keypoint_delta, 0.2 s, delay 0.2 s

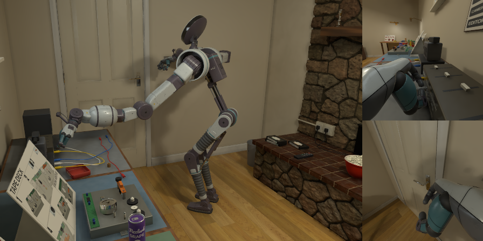R -186 332 2915, -34 82 -46, -79 1 61, 14, tips 24 35 133, 26 83 135, 9 55 93. L -698 630 1555, -41 79 -45, -50 22 84, 0, tips 22 -44 133, 27 -69 137, 9 -56 78. Base. Camera 1446, 0 28 96, 100 -1 0

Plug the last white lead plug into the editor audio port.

R499500500500501500500501500 L493500498498501505502499497t506480489i504522485m500500500 B500500500
